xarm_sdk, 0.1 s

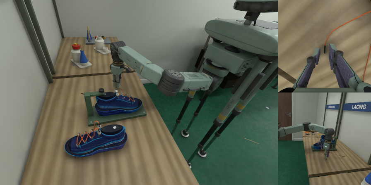R 680 -324 36, 0 0 -100, 77 64 0, 24. Base. Camera 954 359 577, -43 -64 -64, -87 48 10
arm.set_servo_cartesian([679.5, -323.6, 36.4, 179.9, 0.2, 129.7])
arm.set_gripper_position(170)
base.move(0.0, 0.0, 0.0)

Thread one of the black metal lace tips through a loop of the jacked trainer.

arm.set_servo_cartesian([668.1, -308.5, 39.4, 179.9, 0.1, 129.7])
base.move(-0.1, -0.1, 0.0)
